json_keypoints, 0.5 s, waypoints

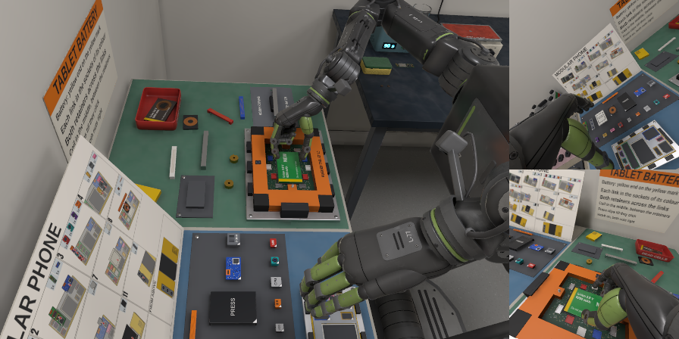R 425 -139 51, 0 48 -88, 100 -2 -1, 28, tips 15 17 125, 15 77 125, 6 43 74, -10 40 66, -22 40 59. L 409 296 247, 0 0 -100, -100 0 0, 96, tips 15 12 123, 21 -106 124, 4 -106 125, -13 -107 122, -28 -104 102. Base. Camera 575 534 710, -7 -68 -73, -100 3 7
{"right": {"points": [425.0, -196.5, 156.2, 401.2, -139.0, 50.8, 449.5, -139.9, 50.5], "thumb": [14.9, 16.8, 124.6], "index": [14.9, 76.8, 125.2], "middle": [6.0, 43.4, 74.3], "ring": [-10.3, 40.0, 66.2], "little": [-21.7, 39.5, 59.5]}, "left": {"points": [409.4, 295.9, 367.1, 351.3, 295.5, 247.1, 467.3, 295.5, 247.0], "thumb": [15.1, 12.0, 123.1], "index": [21.1, -105.7, 124.2], "middle": [4.0, -106.2, 125.3], "ring": [-12.5, -106.9, 121.5], "little": [-28.1, -104.4, 102.2]}, "base": [0.0, 0.0, 0.000]}

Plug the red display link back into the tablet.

{"right": {"points": [424.4, -196.0, 172.7, 400.4, -138.7, 67.3, 448.8, -139.5, 66.9], "thumb": [15.0, 16.9, 124.7], "index": [14.9, 77.8, 126.2], "middle": [6.0, 43.7, 74.1], "ring": [-10.4, 40.0, 65.5], "little": [-21.4, 39.5, 59.7]}, "left": {"points": [409.3, 295.3, 367.3, 350.9, 295.3, 247.5, 466.9, 295.3, 247.1]}, "base": [0.8, -0.3, 0.000]}
